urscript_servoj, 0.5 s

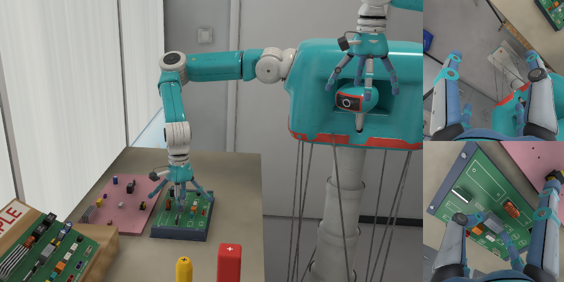R joints -9 87 -21 112 -103 63 19, 271 -512 914, -1 3 -100, -100 -7 0, 40, tips 0 -27 123, 94 0 111, 0 27 124, -91 0 113. L joints 118 22 -69 81 -63 98 -2, 350 -56 1304, 0 0 -100, 0 -100 0, 126, tips 0 73 123, 73 0 123, 0 -73 123, -73 0 123. Torso joints 571. Base. Camera 1305 -225 1512, -92 -17 -35, -19 98 2
servoj([-0.1582, 1.5254, -0.3644, 1.9631, -1.7911, 1.1053, 0.3243]) # right
rq_move(174) # right
set_thumb([0.000, -0.027, 0.123]) # right
set_index([0.094, 0.000, 0.111]) # right
set_middle([0.000, 0.027, 0.124]) # right
set_ring([-0.091, 0.000, 0.113]) # right
servoj([2.0571, 0.3807, -1.1995, 1.4075, -1.0992, 1.7119, -0.0419]) # left
rq_move(0) # left
set_thumb([0.000, 0.073, 0.123]) # left
set_index([0.073, 0.000, 0.123]) # left
set_middle([0.000, -0.073, 0.123]) # left
set_ring([-0.073, 0.000, 0.123]) # left
set_torso([0.571])
set_base([0.000, 0.000, 0.0000])

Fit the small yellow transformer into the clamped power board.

servoj([-0.3018, 1.6042, -0.2474, 1.8271, -1.6609, 1.0289, 0.8657]) # right
rq_move(199) # right
set_thumb([0.000, -0.021, 0.123]) # right
set_index([0.097, 0.000, 0.108]) # right
set_middle([0.000, 0.021, 0.124]) # right
set_ring([-0.097, 0.000, 0.108]) # right
set_base([0.000, 0.000, 0.0001])
